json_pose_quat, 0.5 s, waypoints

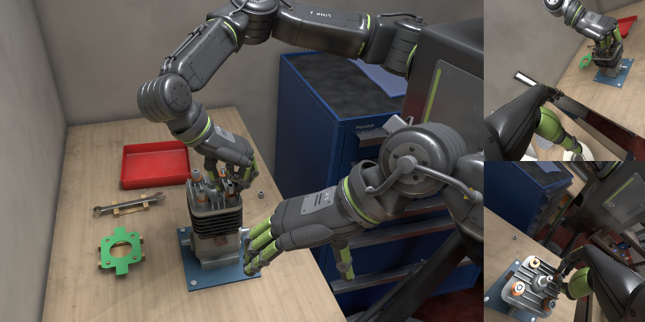R 450 -159 207, 2 -1 -100, -99 14 -2, 16, tips 15 31 124, 24 61 125, 6 62 125, -10 42 58, -22 41 53. L 453 113 276, 0 0 -100, -78 62 0, 96, tips 15 12 123, 21 -106 124, 4 -106 125, -13 -107 122, -28 -104 102. Base. Camera 667 438 706, -31 -76 -57, -93 38 0
{"right": {"position": [0.450, -0.159, 0.207], "rotation": [0.006, -0.654, 0.757, -0.012], "gripper": 0.016, "thumb": [0.015, 0.031, 0.124], "index": [0.024, 0.061, 0.125], "middle": [0.006, 0.062, 0.125], "ring": [-0.010, 0.042, 0.058], "little": [-0.022, 0.041, 0.053]}, "left": {"position": [0.453, 0.113, 0.276], "rotation": [0.001, 0.434, -0.901, 0.000], "gripper": 0.096, "thumb": [0.015, 0.012, 0.123], "index": [0.021, -0.106, 0.124], "middle": [0.004, -0.106, 0.125], "ring": [-0.013, -0.107, 0.122], "little": [-0.028, -0.104, 0.102]}, "base": [0.000, 0.000, 0.000]}

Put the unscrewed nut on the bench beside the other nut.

{"right": {"rotation": [0.005, -0.139, 0.990, -0.018], "thumb": [0.015, 0.030, 0.124], "index": [0.024, 0.062, 0.125], "middle": [0.006, 0.063, 0.125], "ring": [-0.010, 0.041, 0.064], "little": [-0.022, 0.040, 0.058]}, "left": {"rotation": [0.001, 0.433, -0.901, -0.001]}}
